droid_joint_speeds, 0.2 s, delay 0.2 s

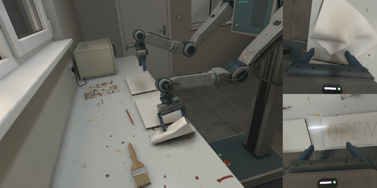R joints 48 0 68 0 -116 0, 725 -240 184, 0 0 -100, 0 -100 0, 110. L joints 41 -6 52 -21 -101 95, 692 235 21, -12 29 -95, 99 7 -10, 104. Torso joints 915. Camera 949 892 565, -15 -88 -45, -97 22 -11

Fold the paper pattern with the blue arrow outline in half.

[0.00, 0.00, 0.00, 0.00, 0.00, 0.00, 0.00, -0.02, 0.00, 0.04, 0.00, 0.01, -0.01, 0.05, 0.000]
